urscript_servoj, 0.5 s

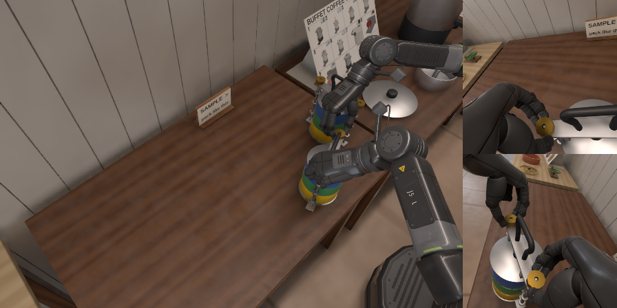R joints 96 -2 -78 33 111 -69 -18, 614 94 187, -29 19 -94, 57 82 -1, 21, tips 15 30 124, 24 66 125, 6 64 125, -10 42 56, -22 42 51. L joints 101 48 -89 99 59 -81 89, 590 240 186, 10 -17 -98, -85 -53 0, 21, tips 16 -26 124, 24 -63 125, 6 -60 125, -9 -40 58, -21 -40 53. Torso joints 246. Base. Camera 507 728 883, 35 -47 -81, -81 -58 -1
servoj([1.6694, -0.0363, -1.3593, 0.5716, 1.9309, -1.2024, -0.3147]) # right
rq_move(200) # right
set_thumb([0.015, 0.030, 0.124]) # right
set_index([0.024, 0.066, 0.125]) # right
set_middle([0.006, 0.064, 0.125]) # right
set_ring([-0.010, 0.042, 0.056]) # right
set_little([-0.022, 0.042, 0.051]) # right
servoj([1.7599, 0.8329, -1.5522, 1.7273, 1.0292, -1.4112, 1.5495]) # left
rq_move(201) # left
set_thumb([0.016, -0.026, 0.124]) # left
set_index([0.024, -0.063, 0.125]) # left
set_middle([0.006, -0.060, 0.125]) # left
set_ring([-0.009, -0.040, 0.058]) # left
set_little([-0.021, -0.040, 0.053]) # left
set_torso([0.246])
set_base([0.000, 0.000, 0.0000])

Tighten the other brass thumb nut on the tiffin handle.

servoj([1.6644, -0.0399, -1.3591, 0.5629, 1.9322, -1.2018, -0.3215]) # right
rq_move(240) # right
set_thumb([0.017, 0.053, 0.117]) # right
set_index([0.023, 0.056, 0.122]) # right
set_middle([0.006, 0.055, 0.121]) # right
set_ring([-0.010, 0.044, 0.055]) # right
set_little([-0.021, 0.042, 0.051]) # right
servoj([1.7469, 0.8834, -1.5450, 1.7134, 1.1041, -1.2482, 1.3009]) # left
rq_move(240) # left
set_thumb([0.017, -0.048, 0.117]) # left
set_index([0.022, -0.052, 0.121]) # left
set_middle([0.006, -0.050, 0.120]) # left
set_ring([-0.010, -0.042, 0.057]) # left
set_little([-0.021, -0.040, 0.052]) # left
set_torso([0.248])
